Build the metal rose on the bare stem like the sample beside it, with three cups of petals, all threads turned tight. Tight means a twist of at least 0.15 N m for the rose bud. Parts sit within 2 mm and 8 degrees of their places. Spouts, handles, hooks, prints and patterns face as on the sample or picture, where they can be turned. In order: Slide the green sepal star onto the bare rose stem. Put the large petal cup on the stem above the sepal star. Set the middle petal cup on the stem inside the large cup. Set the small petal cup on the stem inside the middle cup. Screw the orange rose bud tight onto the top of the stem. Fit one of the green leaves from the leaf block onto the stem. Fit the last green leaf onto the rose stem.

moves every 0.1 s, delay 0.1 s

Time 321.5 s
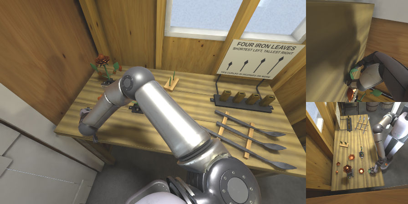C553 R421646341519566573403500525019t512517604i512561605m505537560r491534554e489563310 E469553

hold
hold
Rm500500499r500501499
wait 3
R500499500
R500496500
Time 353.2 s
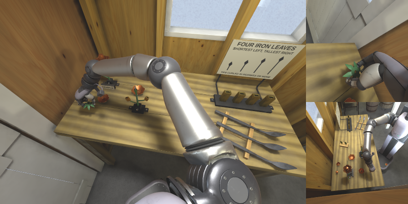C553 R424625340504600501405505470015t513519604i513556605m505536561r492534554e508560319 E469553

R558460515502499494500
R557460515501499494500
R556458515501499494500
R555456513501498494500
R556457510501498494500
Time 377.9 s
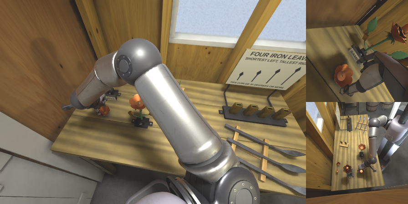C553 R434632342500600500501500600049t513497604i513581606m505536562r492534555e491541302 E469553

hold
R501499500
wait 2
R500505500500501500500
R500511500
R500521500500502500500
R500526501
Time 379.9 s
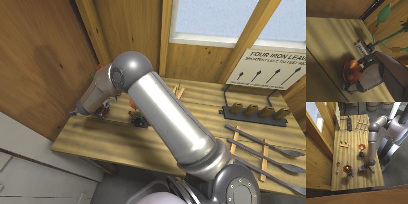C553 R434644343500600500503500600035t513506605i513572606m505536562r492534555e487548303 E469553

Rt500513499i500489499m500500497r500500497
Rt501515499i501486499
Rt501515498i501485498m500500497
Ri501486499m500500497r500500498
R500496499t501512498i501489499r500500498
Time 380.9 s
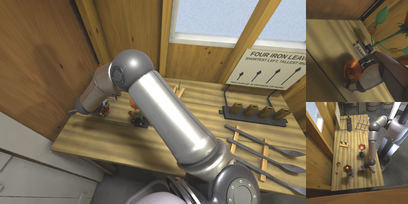C553 R434642343500600500503500600031t513509604i512570605m505537555r492534550e488547303 E469553

Rt500505500i501496500m500500502
Rt500507500i500494500
Rt500509499i500491499m500501499r500500499
Rt500510499r500501498
R500498499t501509499m500500498
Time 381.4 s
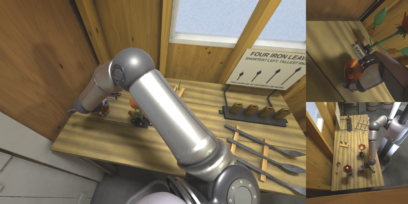C553 R434640343500600500503500600031t513510605i513570605m505537556r492535550e488546303 E469553

R501494499500498500500t500507500i500494500m500500498
R501487499500494500500t500505500i500496500m500500499e509491503
R502475499500488500500t500504500i500497500m500500501r500499501e518482503
R504465498500483500500t500503500m500500503r500499502
R508456497500478500500i500497501r500499503
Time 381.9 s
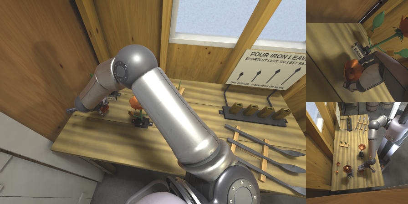C553 R435638343500600500500500600031t513510605i512570605m505537554r492536548e490544303 E469553

R513453495499476500500m500500503
R519453494499474500500t501506500i501495500
R526456492499474500500t501510499i501490499m500499500
R531459490500474500500t501515498i501485498m500500498r500500498e559472500
R534461489500474500500
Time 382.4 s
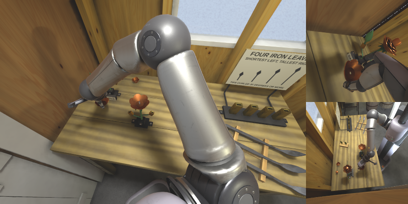C553 R440621341500600499467501595031t513510605i513570605m505537558r492535552e506531303 E469553

R534461488500474500500t500511499i501490500m500500497
R532461488500474500500t500507499i501496500r500501498
R531460488499474500500t500505500i501498501m500500498
R530459488499474500500t500503500i500498500m500501500
R531460488499473500500t500502500i500498500m500500502r500499501
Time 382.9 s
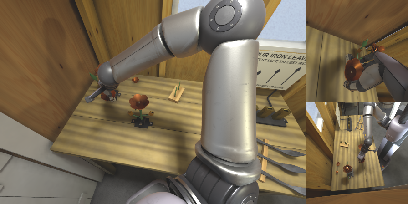C553 R453606338501600499438501578029t513511604i513568605m505537554r492536548e530524302 E469553

R533462487500473500500t500502500i499498500m500500503r500499503
R537468486500473500500t500502500i499499500m500499503
R541474485500473500500t500502500m500500503r500500503
R544484485500473500500t500501500i500499500
R546492485500473500500m500500502r500499502e559550499
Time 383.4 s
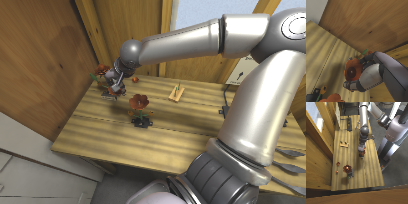C553 R466593333501600499415501552030t513510605i512570605m505537558r492535551e556531302 E469553

R544501485499474500500e552557500
R541506486499476500500t501503500i501498500e544557499
R532509490500482500500t501505500i501497500m500500499r500500499
R521510493500488500500t500505500i500496500
R511512496500493500500
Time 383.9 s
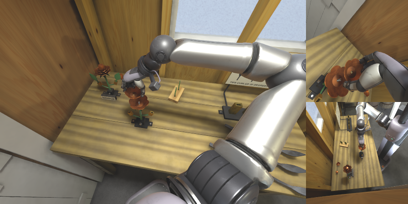C553 R482593328501600498403501522030t513510605i513569605m505537559r492534553e575551302 E469553

R504513497t500503500i500497500m500500499
Ri500498500
Rt500502500m500500501
R499502499i500499500r500500501
hold
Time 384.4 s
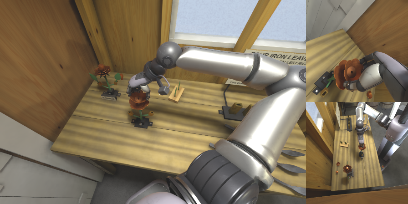C553 R485597327501600498401501516030t513510605i512569605m505537558r492534552e578556301 E469553

Rm500500501
hold
Rt500503500i501497500
Rt500504500m500500499
R499499500i500497500r500500499
Rt500503499
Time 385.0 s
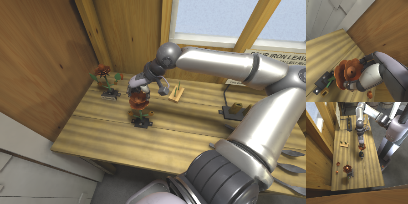C553 R485597327501600498401501516030t513510605i513569605m505537560r492534553e578556301 E469553

Ri500498500
Rt500502500i500499500
Rm500500501r500500501
hold
Rt500502500
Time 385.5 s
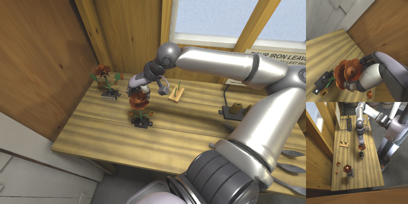C553 R485597327501600498401501516031t513510605i513570605m505537559r492534552e578556301 E469553

Rm500500501r500500501
R498501499500500498500
R498502499499501495500
R498504500498501492500
R498505500498502491500
R498505500498501492500
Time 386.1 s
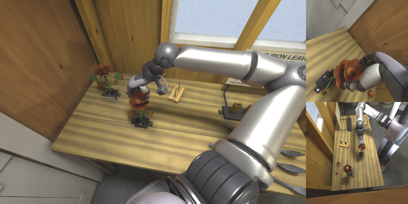C553 R485598327504600497402505517030t513510605i513570605m505536560r492534554e576553302 E469553

R498505499
R499504499499500497500
R499504499
R499504499
R499504499i500498500
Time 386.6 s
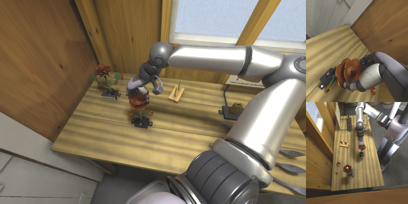C553 R485600327511599495402512518030t513510605i513570605m505537560r492534554e573550303 E469553

R499503499
hold
hold
hold
R499500499i500499500
Rt500501500
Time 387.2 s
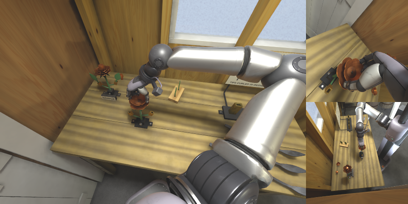C553 R485601327512599495402512518031t513510605i513570605m505536560r492534554e573550303 E469553

Rt500499500i500501500
Rt500497500i500502500
Rt500496500i500504500
Rt500496500i500504500
Ri500504500
hold
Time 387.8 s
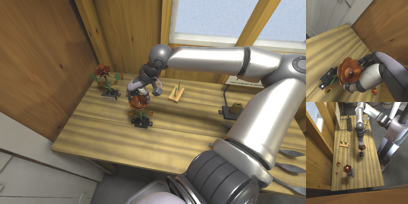C553 R485601327512599495402512518036t513506605i513573605m505537560r492534554e573550303 E469553

R499499500t500496500i500506500
R499494499i500507500m500500501r500500501
R499488499
R499482499m500500501r500500501
R499478500t500503500i500498500m500500501r500500501
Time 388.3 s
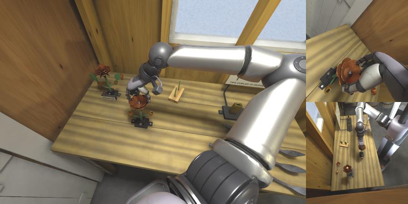C553 R485599327512599495402512518044t512501605i513580605m505536561r492534555e573550303 E469553

R499481503i500496500
R498486509i500496500
R496494521i500496500
R494500534500501500500t500502500
R492504549501506500500t500501500i500498500
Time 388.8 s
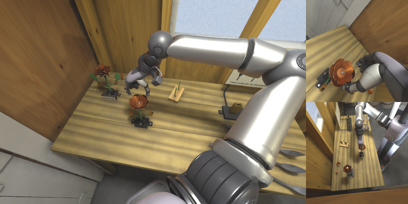C553 R485594329512599495402512518039t512504605i513576605m505536562r492534555e572548303 E469553

R491508561502511501500t500503500i500496500
R491511568503516502500t500499500i500499500e473498517
R491515571504519502500t500504500i500495500e471501518
R490520571504520502500t500499500i500501500
R489524570504520503500i500502500
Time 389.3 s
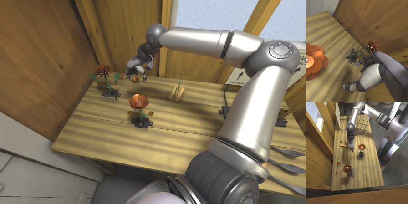C553 R482597352510599495406511531035t512506605i513572605m505536562r492534555e562545309 E469553

R488528568504520503500
R486531567504521503500
R485533566503521503500
R483535564503521503500
R483539561503521503500
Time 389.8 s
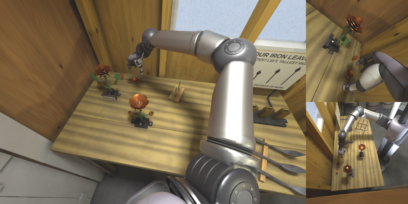C553 R477609381505600497418506558037t512506605i513573605m505536562r492534555e547548317 E469553

R483543556503520503500
R486547545503519503500
R489547534503517502500
R494540520502513502500
R497530510502509501500
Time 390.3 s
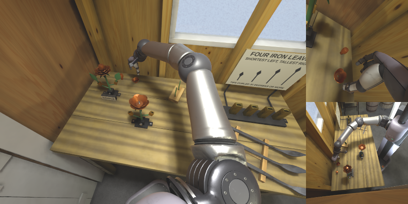C553 R472624399501600499433502575037t512506605i513573605m505536562r492534555e528561323 E469553

R499517503501505501500
R499508500
hold
hold
hold
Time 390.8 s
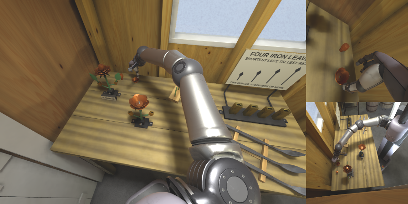C553 R471631402500600500440500580037t512506605i513573605m505536562r492534555e524566324 E469553

hold
hold
hold
R500499498
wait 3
R500504498
R500510498500499500500
R501519497
R500525498
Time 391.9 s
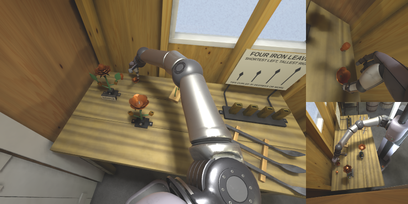C553 R471633401500600500439500579037t512506605i513573605m505536562r492534555e524567324 E469553

R500526498
R500523498
R500515498
hold
hold
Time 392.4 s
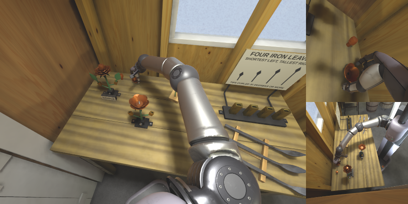C553 R471642401500600500439500579037t512506605i513573605m505536562r492534555e523572324 E469553

hold
R499499499
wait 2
Rt500503500i500497500
Rt500510500i500489500
Rt500503500i500496500
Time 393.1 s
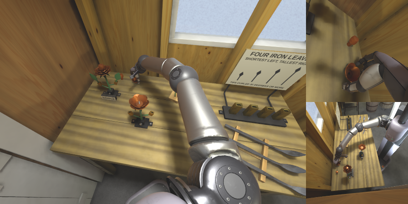C553 R471643401500600500439500579034t512507605i513572606m505536562r492534555e523573324 E469553

Ri500499500
Rt500502500i500496500
Ri500495500
Rt500504500
Rt500500499
Rt501506499i501493499m500500499r500500499
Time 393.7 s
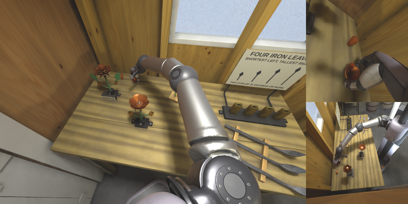C553 R471643401500600500439500579026t512512605i513565606m505536562r492534555e523573324 E469553

Rt501511499i501488498m500500497r500500497
R500498499t501515498i502485497
R500495499m500500497
R500492499t501515498i502485497m500500497r500500498
R500489499t501512498r500500498
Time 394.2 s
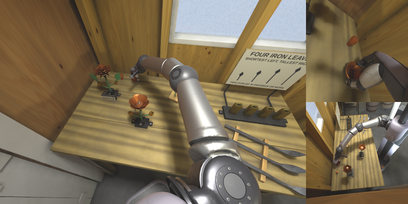C553 R471642401500600500439500579015t513519604i514556604m505537558r492534552e523573324 E469553

R500489498t500505499i500495499m500500497r500500498
R500491498t500501500i499499500r500500498
Rm500501499r500501499
Rt500494501i499509501m500501505r500500505
Rm500499506
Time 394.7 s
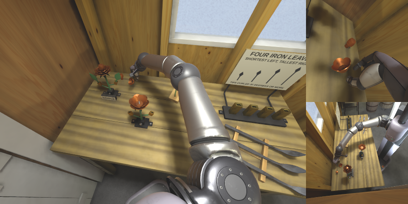C553 R471639401500600500439500579012t513521604i513555604m505537555r492534550e523571324 E469553

R499499499m500500504
Rm500500503r500500502
hold
hold
R498497497500496500500t500494500i500506500
R497495496500492500500t500489500i500511500
